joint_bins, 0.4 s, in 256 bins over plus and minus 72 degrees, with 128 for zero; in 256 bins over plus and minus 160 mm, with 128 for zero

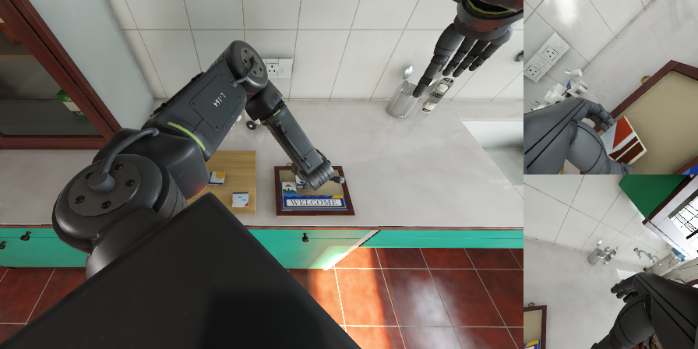R joints 137 -1 -116 80 105 -67 76, 530 92 467, 0 0 -100, 100 0 0, 81, tips 13 -10 103, 18 89 104, 3 90 105, -11 90 102, -24 88 86. L joints 89 34 -136 103 43 -72 141, 491 244 49, 0 1 -100, -67 -75 -1, 52, tips 12 -6 104, 20 -71 105, 5 -71 105, -8 -35 51, -18 -33 46. Torso joints 813. Base. Head 46 55. Camera 105 53 659, 40 41 -82, 72 -70 0

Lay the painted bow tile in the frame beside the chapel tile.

128 128 128 128 128 128 128 255 128 128 128 128 128 128 128 128 128 128 128 128 128 128 128 128 127 128 128 127 128 128 119 128 128 128 128 128 128 128 128 128 128 128 128 128 128 128 127 128 128 128 128 128
